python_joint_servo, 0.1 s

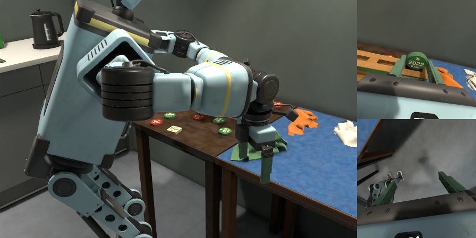R joints 62 105 -42 120 -81 80 -161, 336 -507 957, 0 0 -100, 0 -100 0, 110. L joints 107 12 -107 77 15 -90 -68, 699 136 912, 83 47 -31, 50 -87 1, 53. Torso joints 412. Base. Camera -29 -1198 1442, 23 88 -42, 96 -27 -4
right.servo_j([1.083, 1.840, -0.725, 2.087, -1.419, 1.396, -2.808])
right.gripper.move(0.110)
left.servo_j([1.872, 0.204, -1.873, 1.341, 0.256, -1.571, -1.182])
left.gripper.move(0.053)
torso.move(0.412)
base.move(0.000, 0.000, 0.000)

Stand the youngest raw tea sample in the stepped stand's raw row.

left.servo_j([1.859, 0.201, -1.873, 1.329, 0.247, -1.564, -1.178])
left.gripper.move(0.042)
